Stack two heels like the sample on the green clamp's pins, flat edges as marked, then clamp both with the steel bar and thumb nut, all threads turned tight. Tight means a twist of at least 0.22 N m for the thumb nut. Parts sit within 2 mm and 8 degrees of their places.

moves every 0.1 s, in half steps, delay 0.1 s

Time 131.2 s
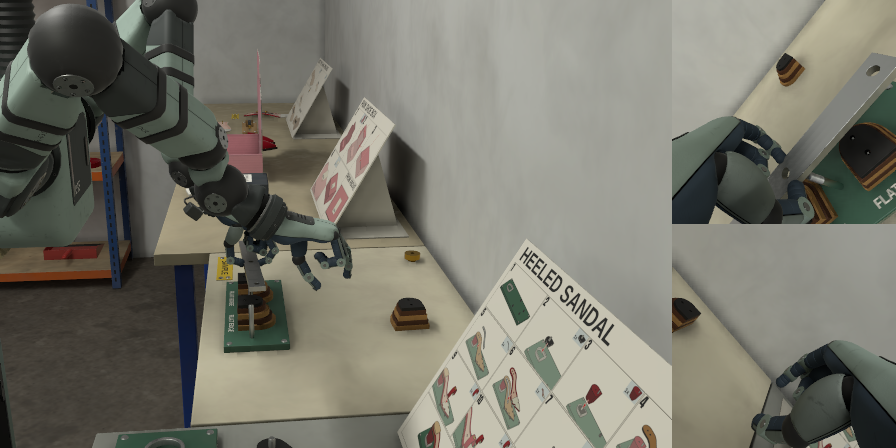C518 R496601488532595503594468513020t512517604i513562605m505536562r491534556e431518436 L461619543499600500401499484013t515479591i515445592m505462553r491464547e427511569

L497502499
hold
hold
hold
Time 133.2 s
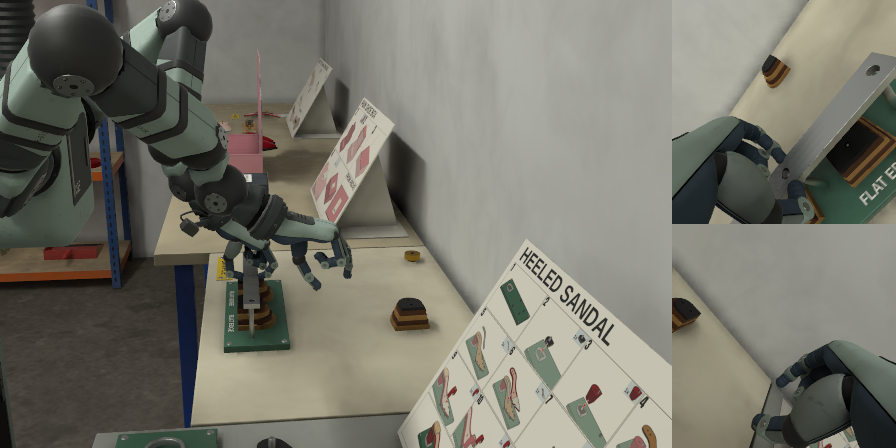C518 R496601488532595503594468513020t512517604i513562605m505536562r491534556e431518436 L461625542499600503401499489012t515479591i515445592m505462553r491464547e432518569

L498512501e517524508
L498512501e516522507
Le509514504
L497500502
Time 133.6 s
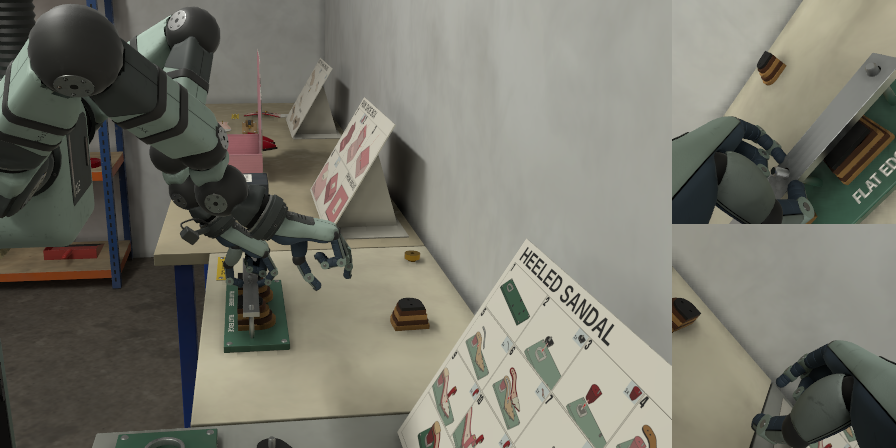C518 R496601488532595503594468513020t512517604i513562605m505536562r491534556e431518436 L461628542499600503401499489013t515479591i515445592m505462553r491464547e436523570

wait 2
L497500502t500495498i501506497
Lt500500501i500501500
Lt500501500i500499500
hold
L498498501t500501500i500499500
L498494501t500502500i500499500
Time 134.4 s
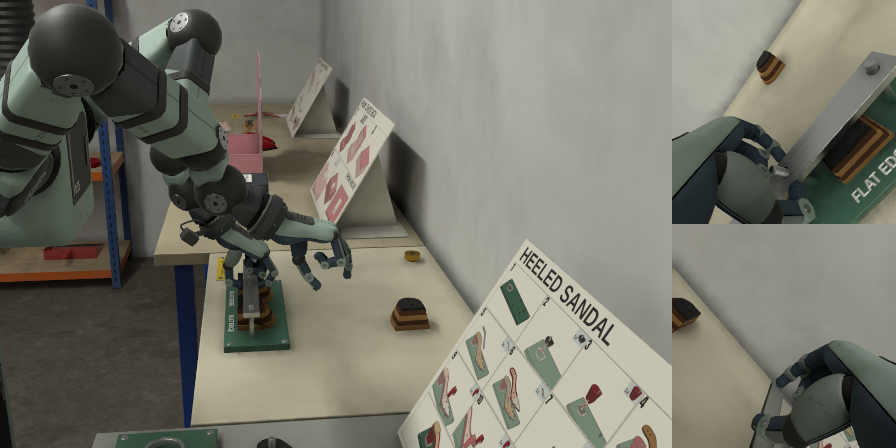C518 R496601488532595503594468513020t512517604i513562605m505536562r491534556e431518436 L461628542499600503401499489015t515480591i515443592m505462553r491464547e436523570

L498478501t499506500i499495500
L497460502t499508499i499492499m500501504r500501504
L497452502t499505499m500500505
L497456502t499501499m500500505r500501504
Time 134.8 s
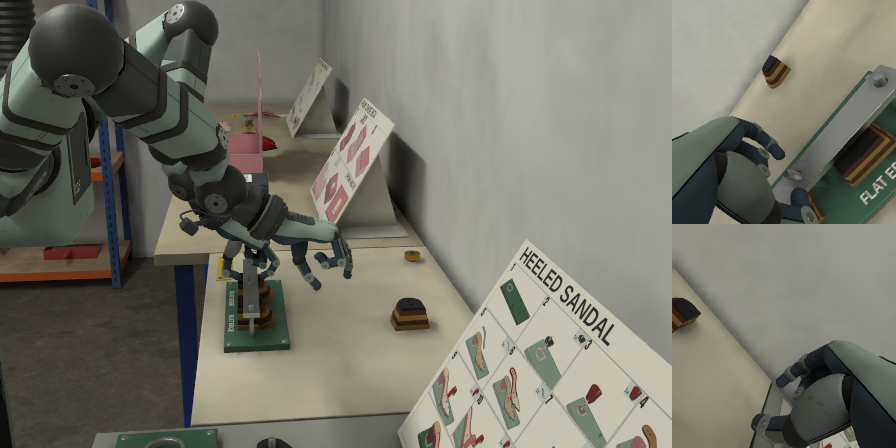C518 R496601488532595503594468513020t512517604i513562605m505536562r491534556e431518436 L461623542499600503401499489024t514486591i514437592m505463554r491464548e434520572

L498474501m500500505r500501504
L498490501t500499500m500501504r500501504
Lm500501504r500501504
hold
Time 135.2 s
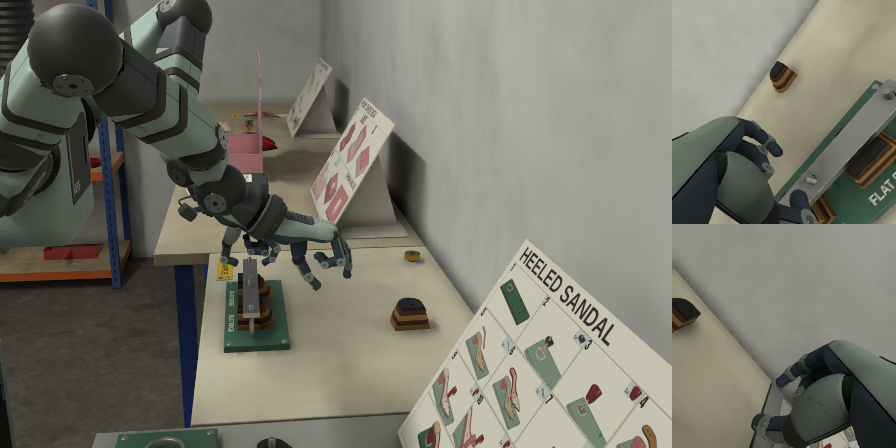C518 R496601488532595503594468513020t512517604i513562605m505536562r491534556e431518436 L461618542499600503401499489025t513486591i514435591m505463560r491466554e432515574

B501500500
B508500500
B520500500
L504502502 B531499500
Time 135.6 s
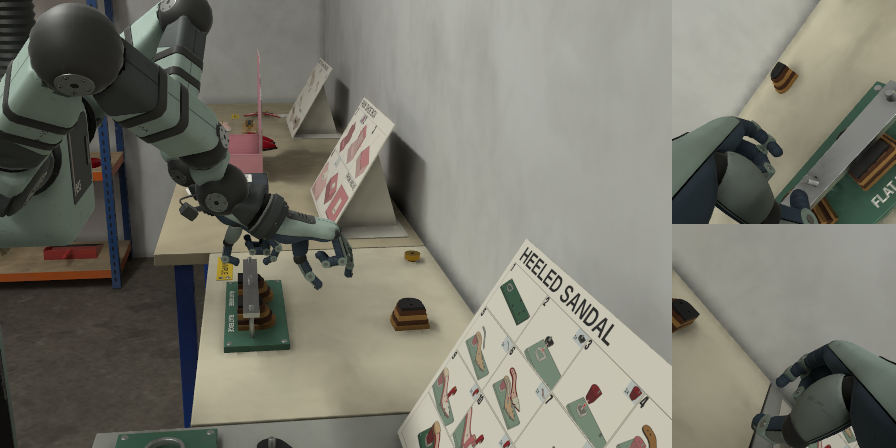C518 R497600489533594503594467513020t512517604i513562605m505536562r491534556e432518436 L462618542499600503401500489024t513486591i514435591m505463562r491466555e433515574

B536499500
B533499500
B522500500
hold
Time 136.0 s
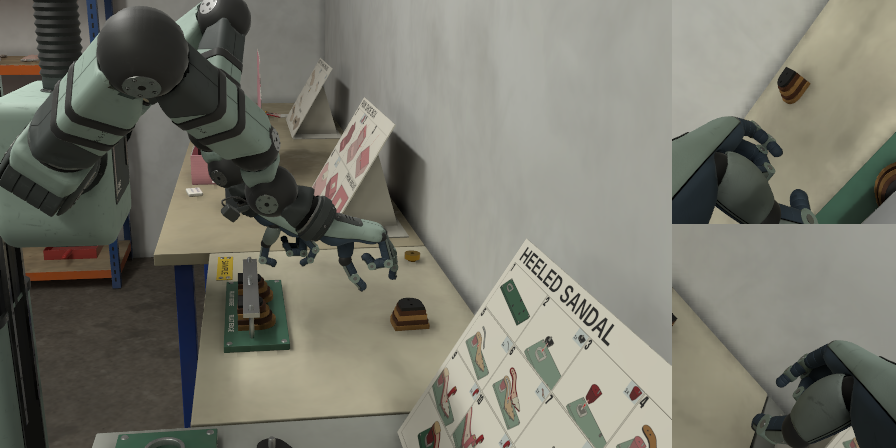C518 R514602490532595503594468513020t512517604i513562605m505536562r491534556e446518438 L478619543498600503401498489024t513486591i514435591m505463562r491466555e447516576

hold
hold
hold
hold
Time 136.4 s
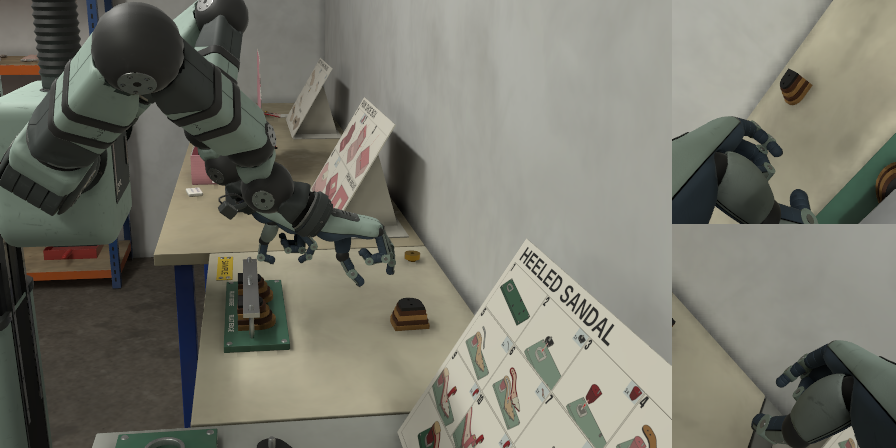C518 R511600490533594503593467513020t512517604i513562605m505536562r491534556e447518438 L476618543499600503401500490024t513486591i514435591m505463562r491466555e448515576

hold
hold
hold
hold
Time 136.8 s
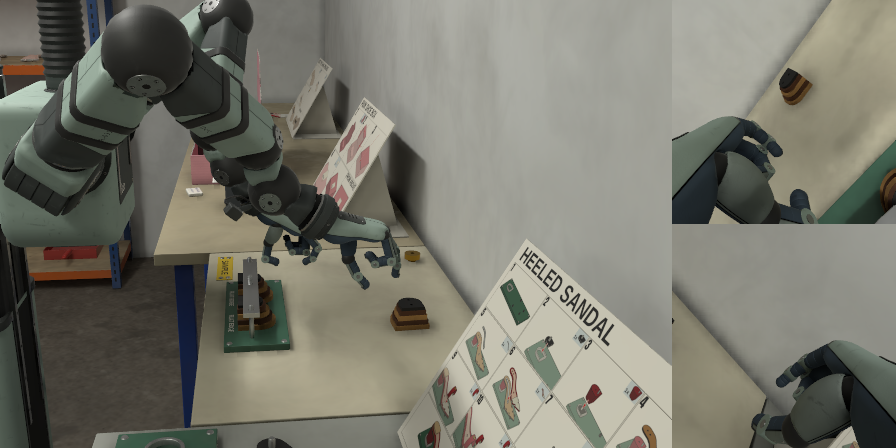C518 R513601490532595503594468513020t512517604i513562605m505536562r491534556e448518438 L478618544499600503401499489024t513486591i514435591m505463562r491466555e449515576

hold
Li499500501
Lt500502505i500496507m500500507
Lt502510511i502487512m499494523
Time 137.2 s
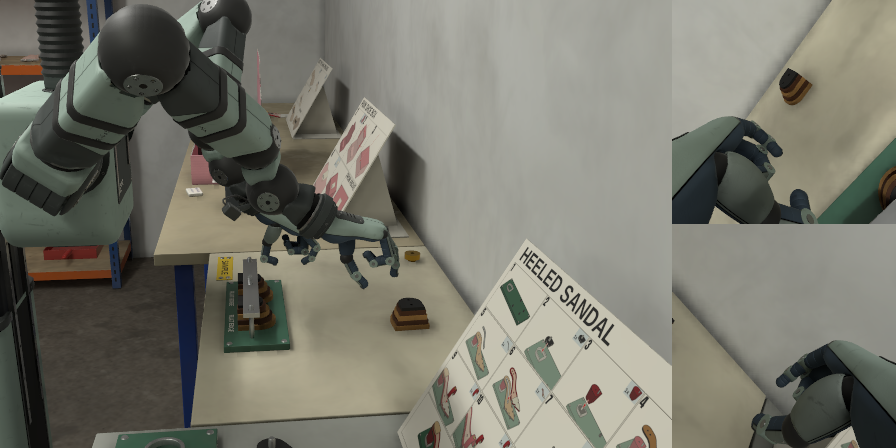C518 R513601490532595503594468513020t512517604i513562605m505536562r491534556e448518438 L478618544499600503401499489024t513486591i513435592m505464562r491466555e448515576

Lt500519513i503480512m499472539
Lt500520508i504482506m500452535
Lt500514502i505491501m501459520
Lt499506499i504497499m501473504
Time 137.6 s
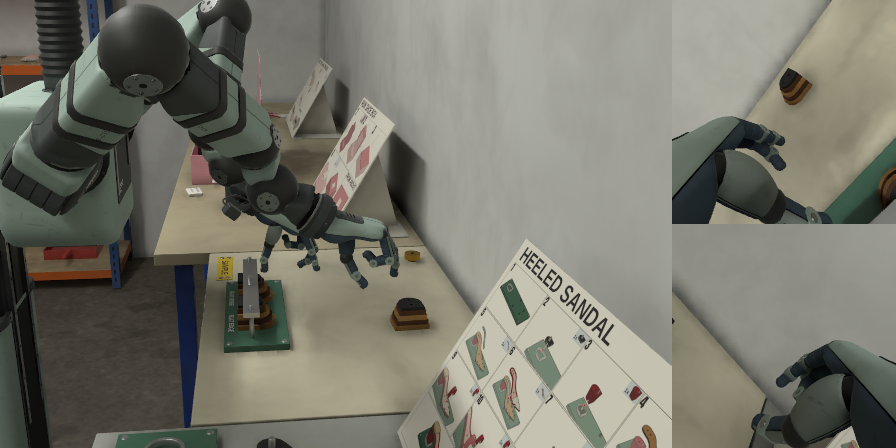C518 R513601490532595503594468513020t512517604i513562605m505536562r491534556e448518438 L477618544499600503401499489071t514506604i517413605m504431605r491466555e448515576

Lt499503499m501487499
hold
Lm500496500
hold
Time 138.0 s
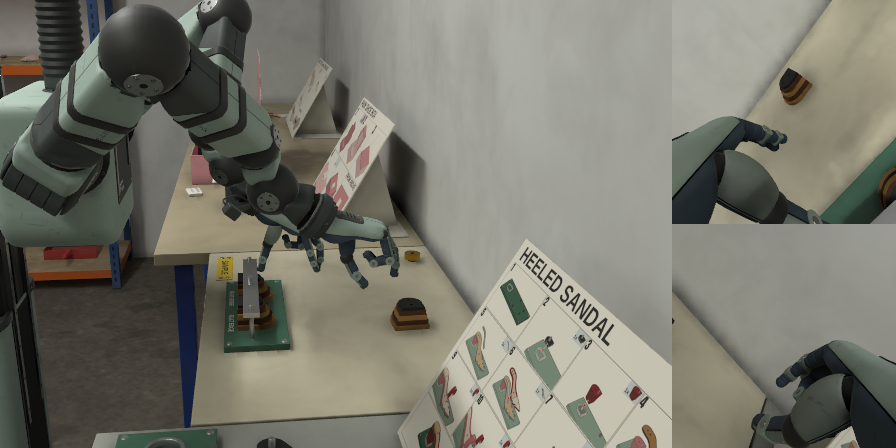C518 R513601490532595503594468513020t512517604i513562605m505536562r491534556e448518438 L478618544499600503401499489080t513510603i520414605m505411605r491466555e448515576

Lt500499500i500499499m500501500
L508502514498494497500t500492501i500502500m500505500
L526506535495486491500t500488501i500505500m500508500
L546510559490474487500t500487501i501507499m500510500
L562514582488464481500t500488500i501505498m500511500
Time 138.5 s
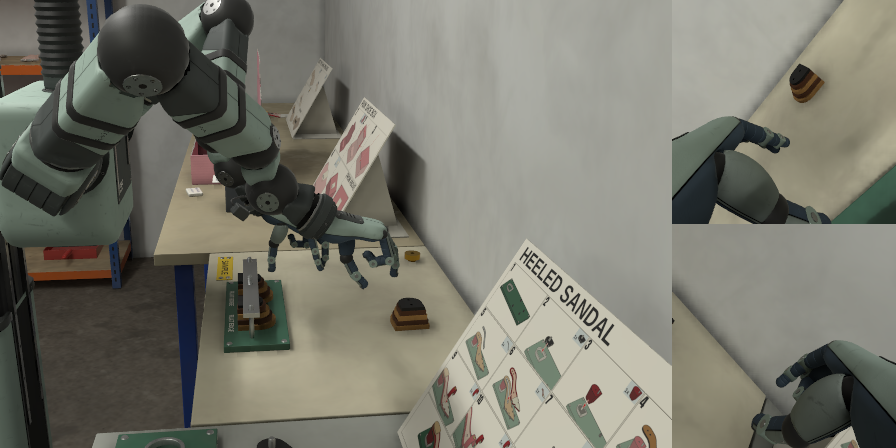C518 R513601490532595503594468513020t512517604i513562605m505536562r491534556e448518438 L482619548503600500402503482070t513501604i519421607m505417605r491466555e449516577

L573516592489460479500t500494500m500511500
L578516596493458481500t499494500i500504499m500505500
L578516596494456487500i500504500m500505500
L578516596496456490500t500498500i500502500m500501500
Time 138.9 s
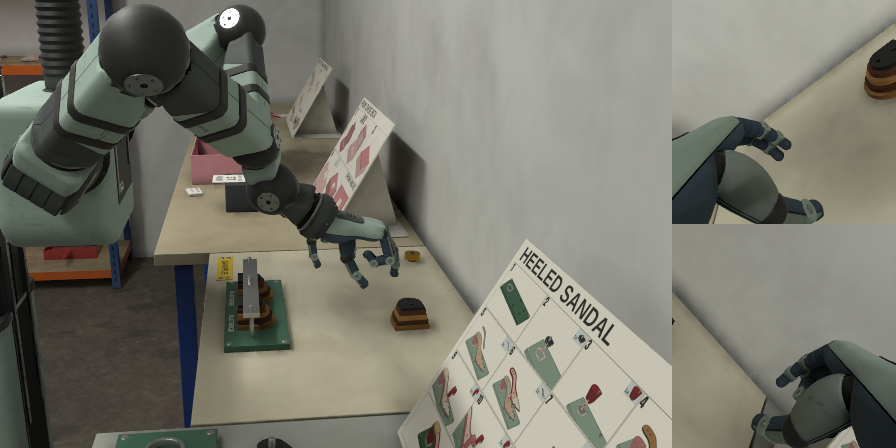C518 R513601490532595503594468513020t512517604i513562605m505536562r491534556e448518438 L498623567517599496413513453052t513492604i520426605m505427605r491466555e454521585

L576516594500458496500t500494500i500503500m500503500
L579516595500458500500t500499500e520546528
L579516595499456506500t500498500
L580516596498456513500t500502500i500502500m500501500
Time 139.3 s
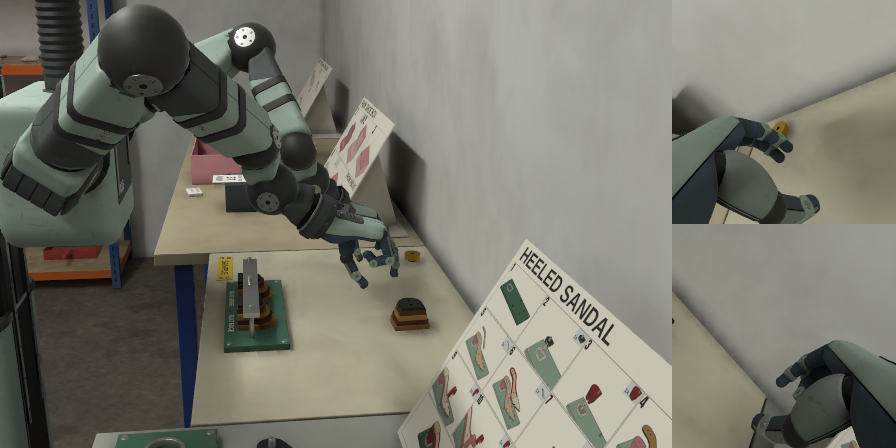C518 R513601490532595503594468513020t512517604i513562605m505536562r491534556e447518438 L516627587519598501432514428046t512488604i520430605m505430605r491466555e457529592

L572514587497460514500m500501500
L562512574495466515500e520562476
L555510567495470515500e519572455
L549506557496476512500e517586455
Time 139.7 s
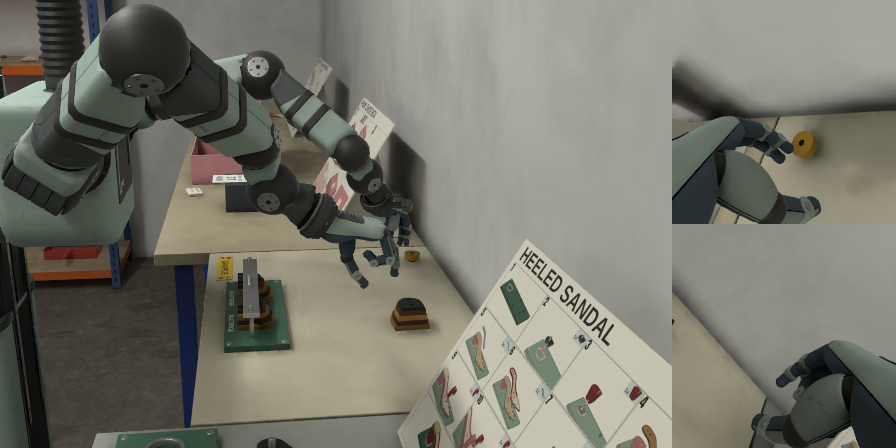C518 R513601490532595503594468513020t512517604i513562605m505536562r491534556e447518438 L531630605506600502454505411046t512490604i520431605m505431605r491466555e462542591

L538506547496480509500e512600462
L524500528496488505500e505586474
Le504546488
hold
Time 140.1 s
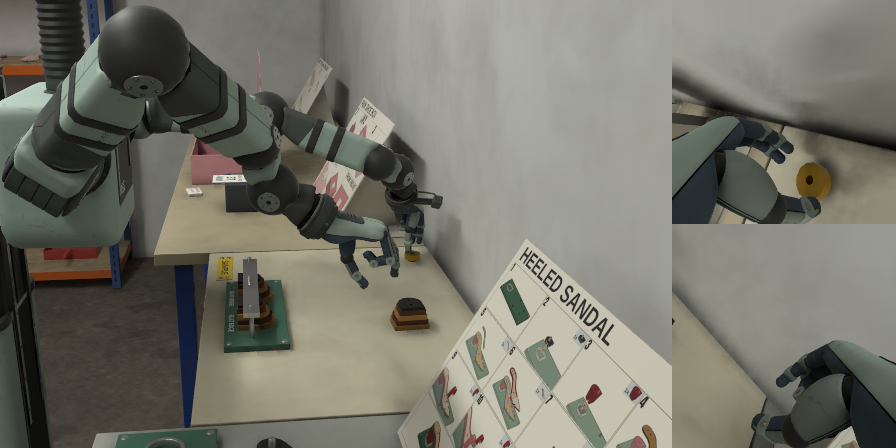C518 R513601490532595503594468513020t512517604i513562605m505536562r491534556e447518438 L539631613500600500465500406046t512490604i520431605m505431605r491466555e464559584

hold
hold
hold
hold
L493498504
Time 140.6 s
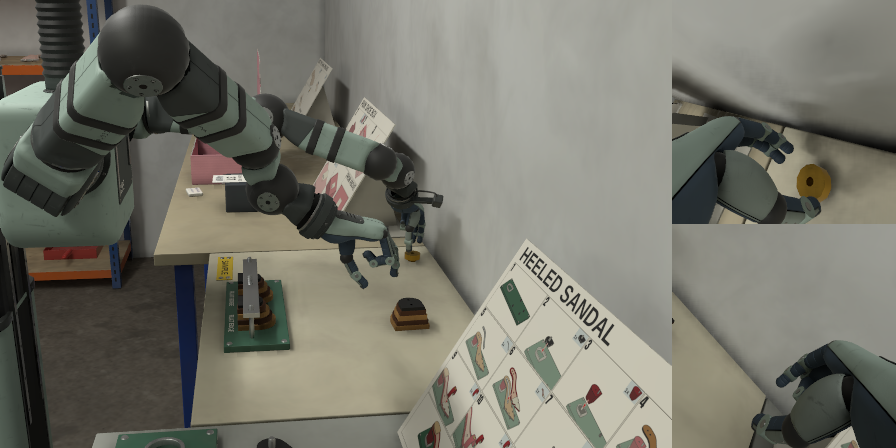C518 R513601490532595503594468513020t512517604i513562605m505536562r491534556e447518438 L538631612500600500465500406046t512490604i520431605m505431605r491466555e464560584

hold
hold
hold
L494508501500488500500
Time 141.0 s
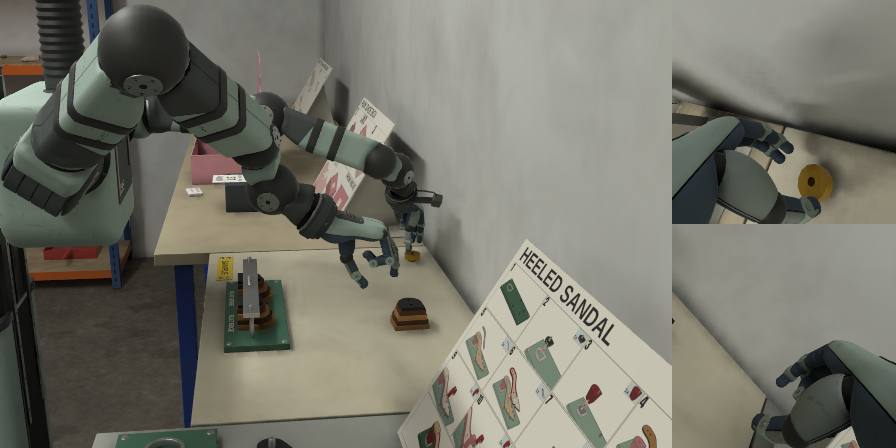C518 R513601490532595503594468513020t512517604i513562605m505536562r491534556e447518438 L538631613500600500465500406046t512490604i520431605m505431605r491466555e464560584

L494516499500480500500
L497524488500484500500
L498524492500490500500t500498500i500502500m500502500
L494518499t500495500i500505500m500505500
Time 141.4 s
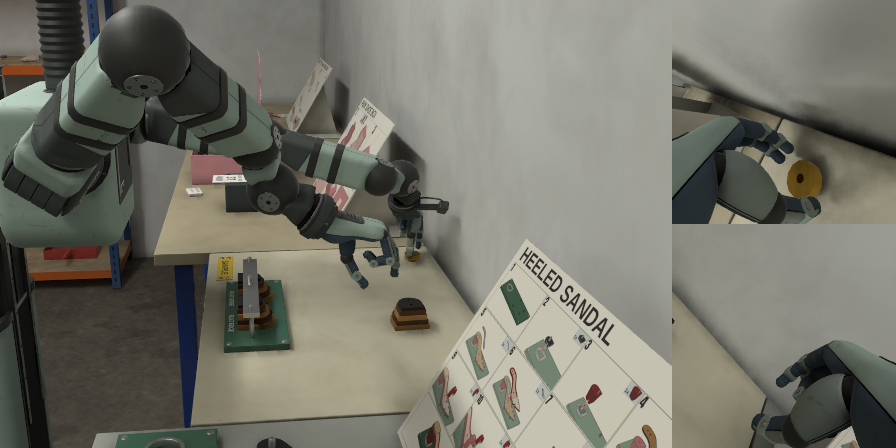C518 R513601490532595503594468513020t512517604i513562605m505536562r491534556e447518438 L539635612500600500475500403046t512490604i520431605m505431605r491466555e463571580

L494508501i500505500m500505500
L492504502t500495500i500505500m500505500
Lt500496500i500505500m500505500
L495498503t500496500i500505500m500505500
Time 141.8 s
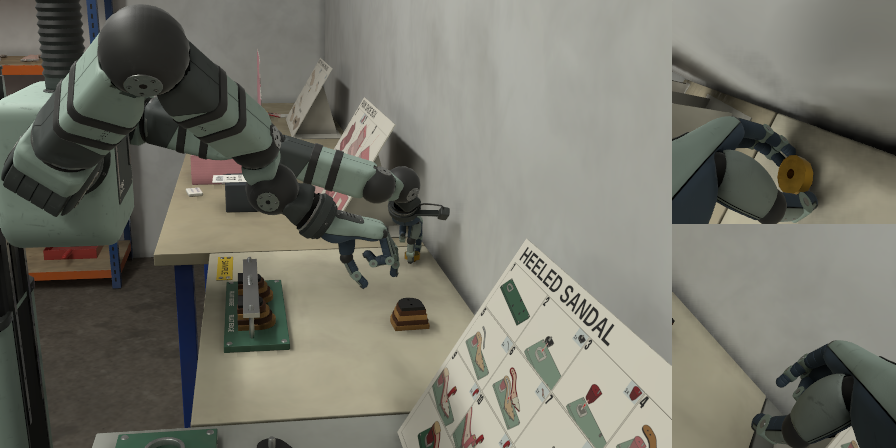C518 R513601490532595503594468513020t512517604i513562605m505536562r491534556e447518438 L538638611500600500477500403035t513485604i520437605m505437605r491466555e463574580

Lt500496500i500505500m500505500
Lt500496500i500505500m500505500
Lt500499500i500501500m500501500
Lt501492498i499503499m500503498r500500499
Lt501484496i499506498m500506497r500500497
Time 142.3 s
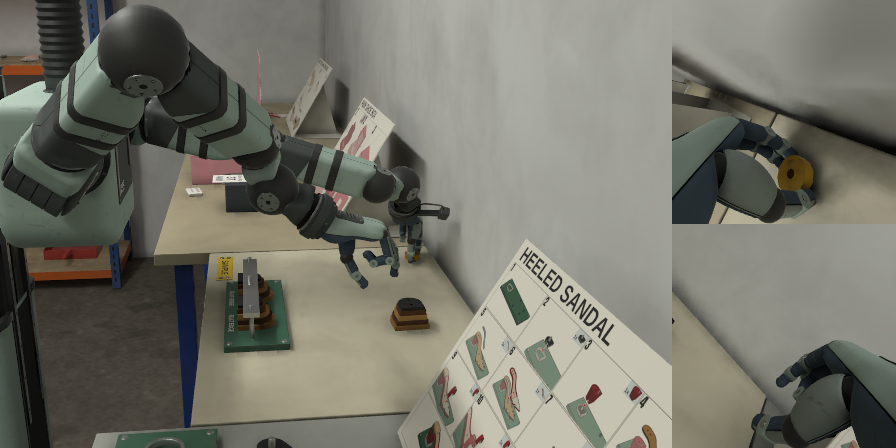C518 R513601490532595503594468513020t512517604i513562605m505536562r491534556e447518438 L538637612500600500477500403029t512483605i520441606m505442606r491466555e463574580

Lt502479494i499509497m500509496
Lm500509497
L493496500i499510498m500510497r500500498
Lt501488498i499507499m500507499r500500498
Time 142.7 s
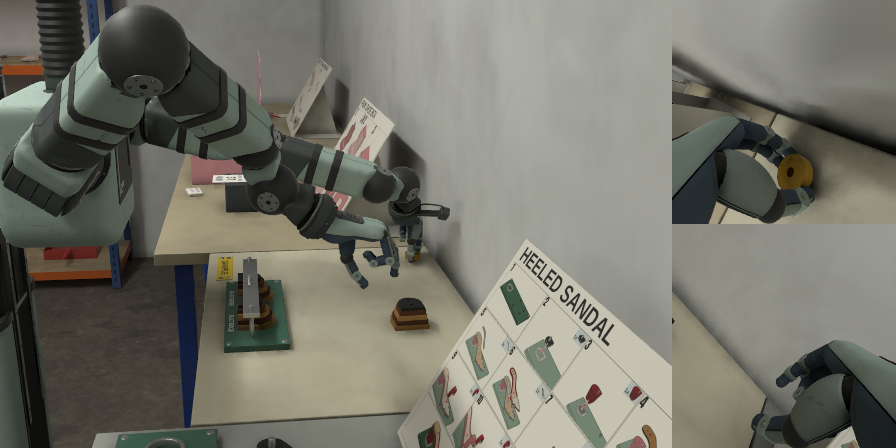C518 R513601490532595503594468513020t512517604i513562605m505536562r491534556e447518438 L538638612500600500477500403026t513480604i520442605m505442605r492466553e463574580

Lt501488497r500500498
Lt501487497r500500498
Lr500500498
hold
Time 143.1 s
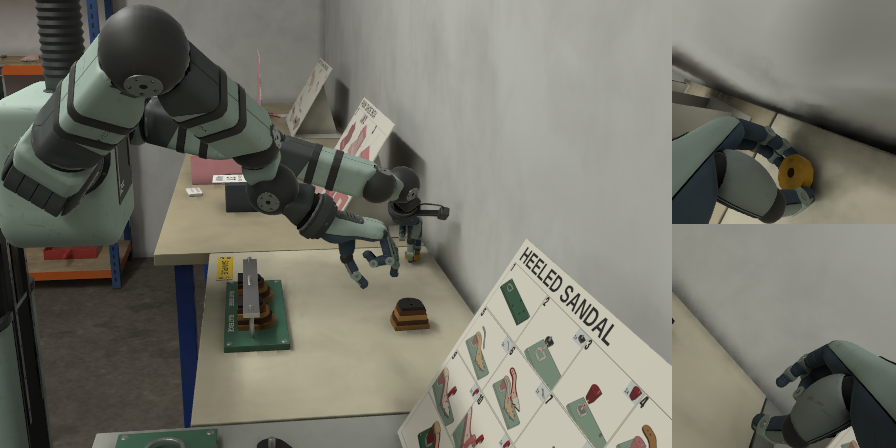C518 R513601490532595503594468513020t512517604i513562605m505536562r491534556e447518438 L538637611500600500477500403026t513481604i520442605m505442606r492466550e463574580

L494486501r500499498
L494464501
L494444501
L494432501
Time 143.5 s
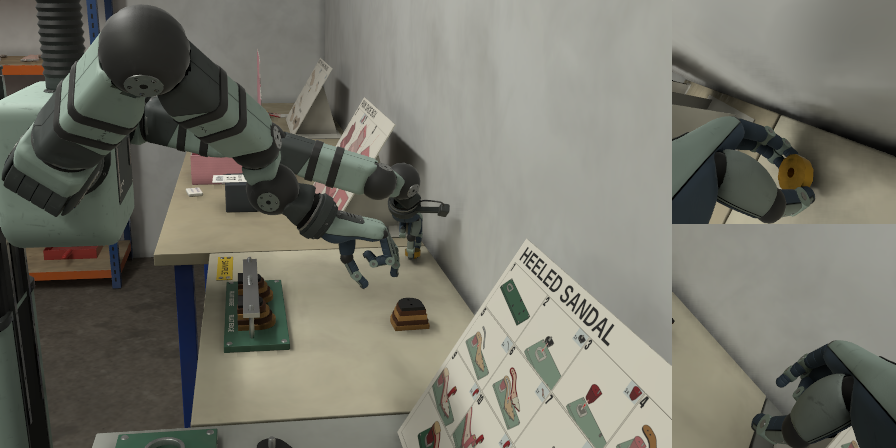C518 R513601490532595503594468513020t512517604i513562605m505536562r491534556e447518438 L538634611500600500477500403026t513481604i520442605m505442606r491465548e463571580

L494426501t501485496i499508498m499507497r500499499e502458496
L494424501t501483496i499509498m499508497e503462498
L494432501t501481494i499510497m500509496
L491444501t501481495
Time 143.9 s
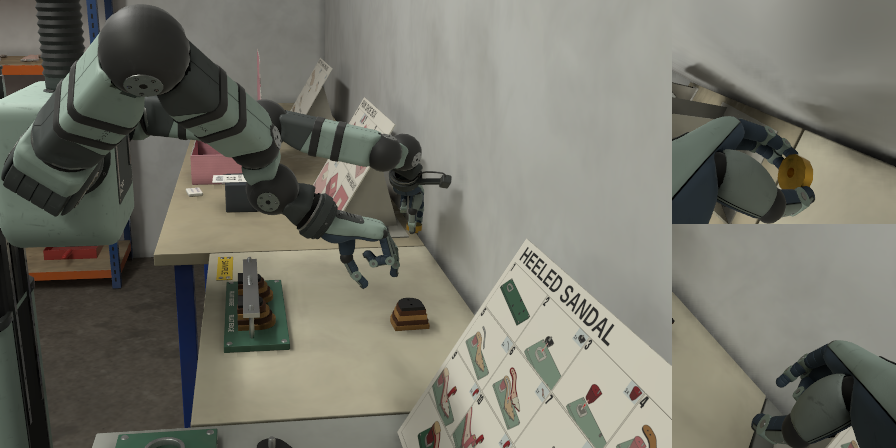C518 R513601490532595503594468513020t512517604i513562605m505536562r491534556e447518438 L538619611500600500477500403026t513481604i520442605m505443605r491464547e464561579

L494460501
L494482501
hold
hold
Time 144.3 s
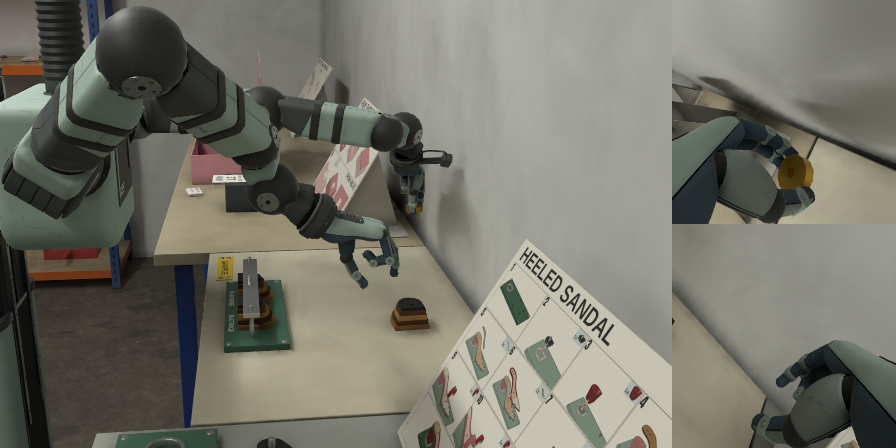C518 R513601490532595503594468513020t512517604i513562605m505536562r491534556e447519438 L538611611500600500477500403025t513481604i521442605m506443605r491464547e464556579

hold
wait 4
B498497500
B492489500
L493498500 B484478500
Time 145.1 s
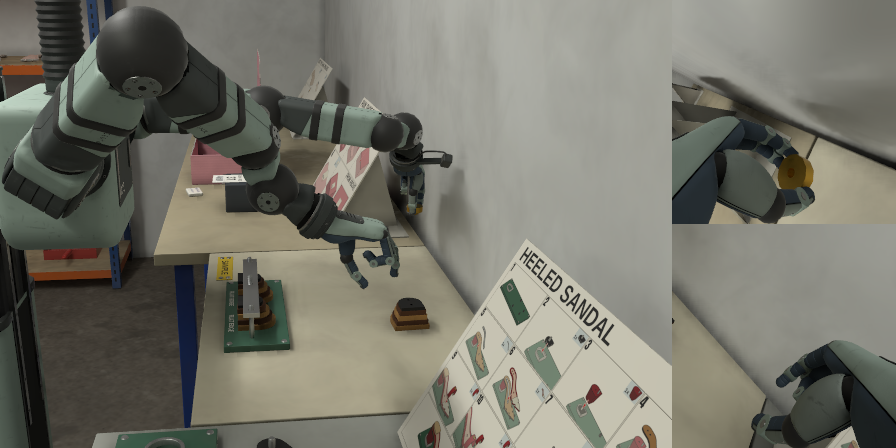C518 R513601490532595503594468513020t512517604i513562605m505536562r491534556e447519438 L538612611500600500477500403025t513481604i521442605m506443605r491464547e463556579

B476468500
B469459499
B465454499
B463451499
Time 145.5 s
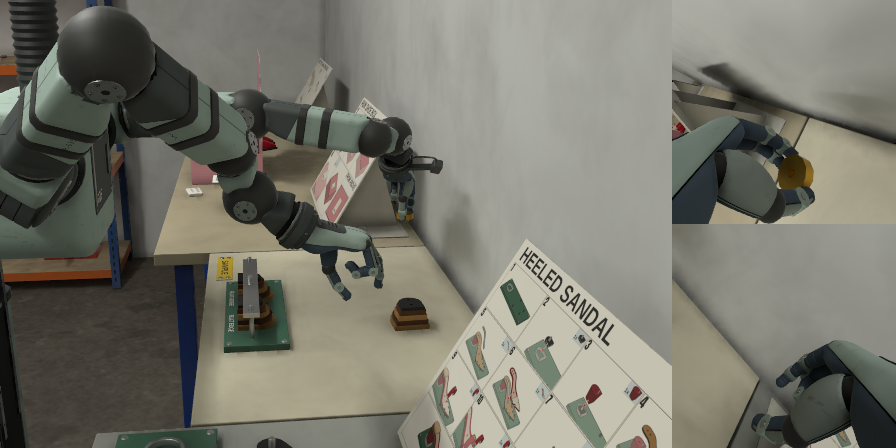C518 R505601477532595503594468513020t512517604i513562605m505536562r491534556e438519424 L531612598500600500477500403025t513481604i521442605m506443605r491464547e456556565

B464452499
B467456500
B473463500
B479472500
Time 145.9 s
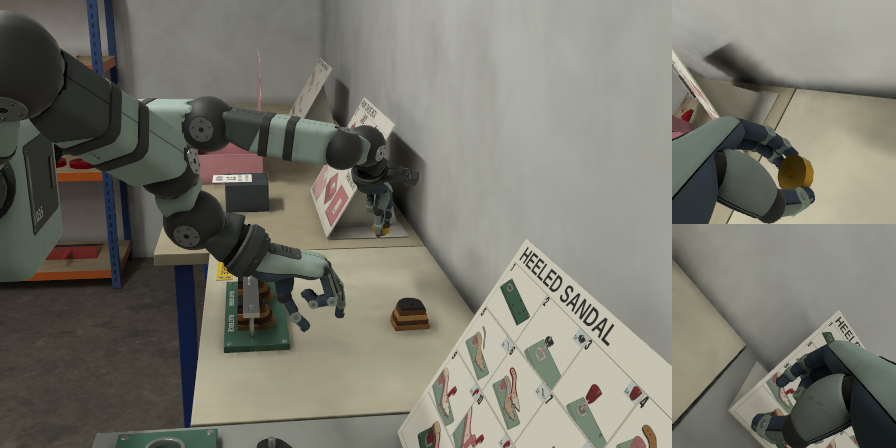C518 R492601453532595503594467513020t512517604i513562605m505536562r491534556e426519402 L518611574500600500476500403025t513481604i521442605m506443605r491464547e443556542

Lt502480494m499508497 B487483500
hold
hold
hold
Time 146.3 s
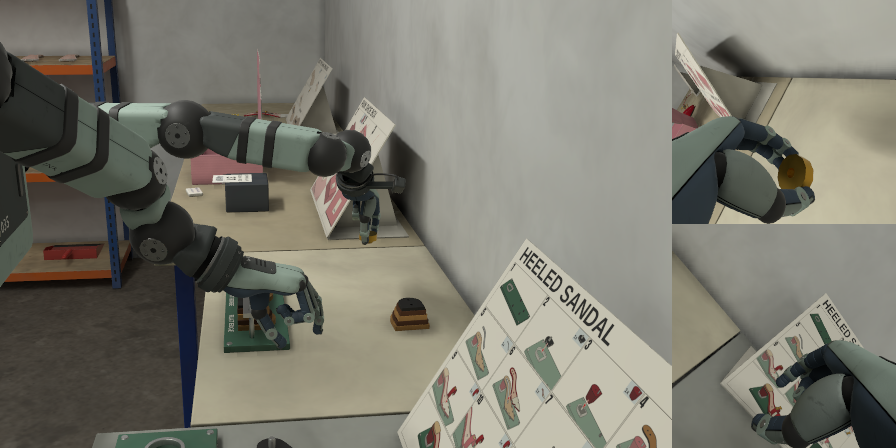C518 R486601444533595503594467513020t512517604i513562605m505536562r491534556e421518393 L512611565500600500477500403025t513480604i521442605m505443605r491464547e438557534

hold
hold
hold
hold
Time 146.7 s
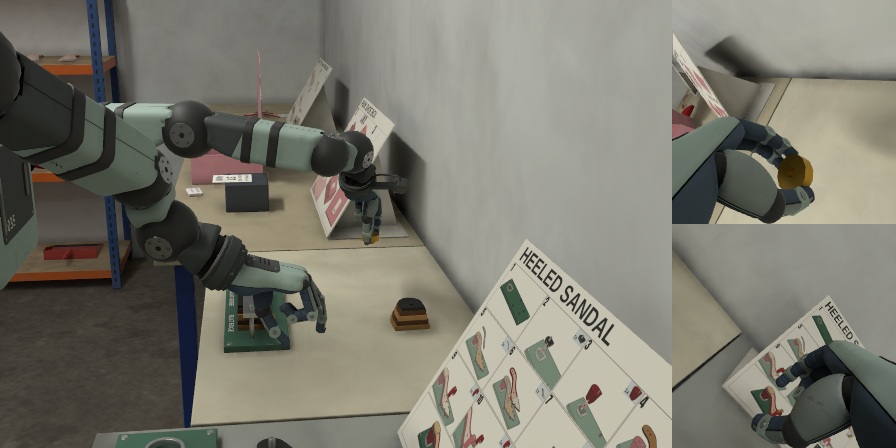C518 R487601445532595503594468513020t512517604i513562605m505536562r491534556e421519393 L513612566500600500476500403025t513480604i521442605m505443605r491464547e438556534

hold
L479500496500482500500
L461498486500460500500
L445498475500442500500
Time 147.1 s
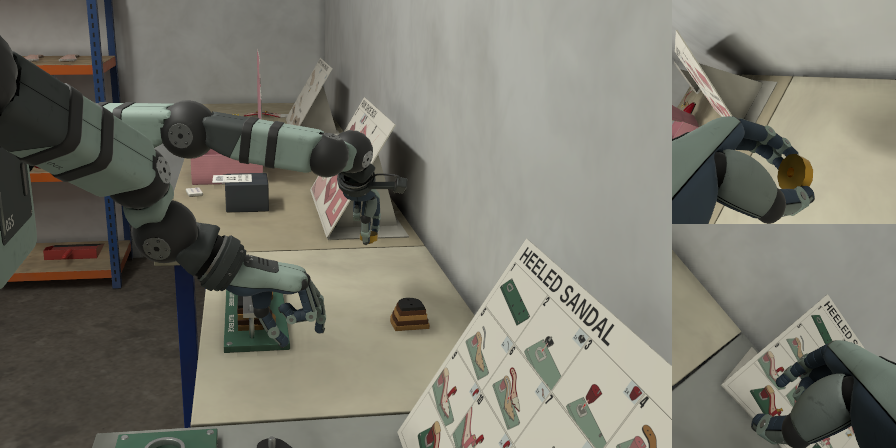C518 R487601445532595503594468513020t512517604i513562605m505536562r491534556e421519393 L512612566500600500481500402025t513480604i521442605m505443605r491464547e438557533

L433498471498426501500
L425500469498416501500
L422500468500412500500
L422500468500412500500
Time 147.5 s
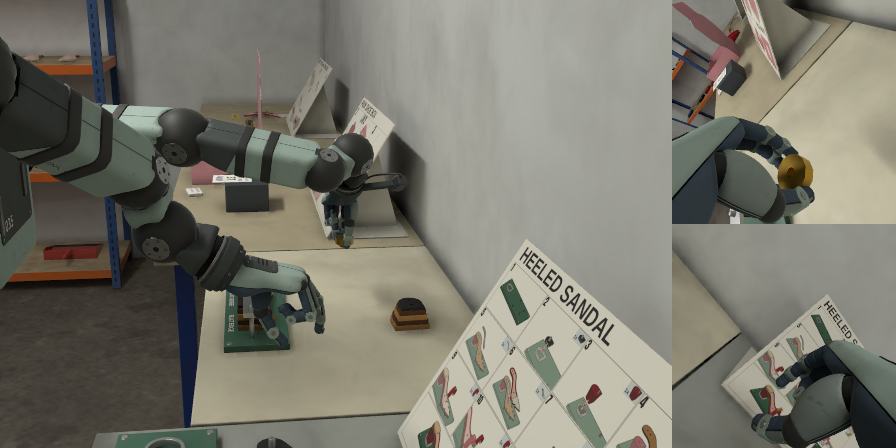C518 R487601445532595503594468513020t513517604i513562605m505536562r491534556e421519393 L499611559500600500533500405025t513480604i521442605m505443605r491464547e437559527

L422500468498412501500e499490491
L422500468497410502500e500466496
L422498468498410501500e497450502
L422498468498410501500e496444517
